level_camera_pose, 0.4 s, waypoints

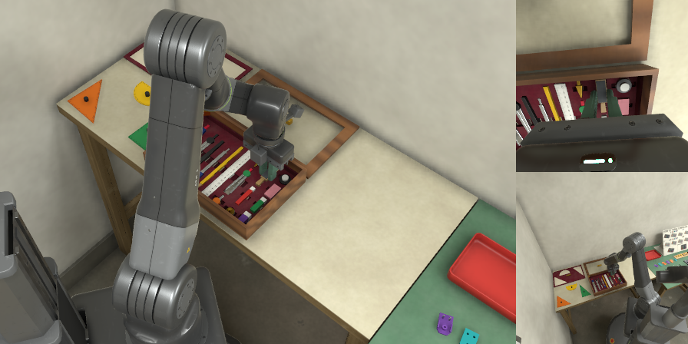R 28 1124 862, 0 100 0, 76 0 -65, 17. Base. Camera 1148, 0 79 61, 100 0 0
R507781465500600500576500435017 B500500500

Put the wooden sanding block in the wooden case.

R507781465500600500576500435032
